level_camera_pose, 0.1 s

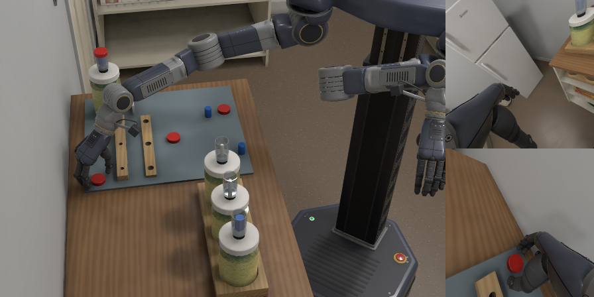R -355 1271 1278, 0 100 0, -71 0 -71, 57, tips 15 11 125, 24 84 126, 6 81 125, -10 40 66, -21 39 60. L 467 1074 1091, 0 100 0, 22 0 98, 96, tips 15 12 123, 21 -106 124, 4 -106 125, -13 -107 122, -28 -104 102. Base. Camera 2158, 0 67 74, 100 0 0
R411818570500600500429500429057t500500500i500500500m500500500r500500500l500500500 L617769523500600500522500598096t500500500i500500500m500500500r500500500l500500500 B500500500

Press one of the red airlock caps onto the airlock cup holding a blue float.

R411818570500600500429500429052t500502500i500497500m500498500r500500499l501500500
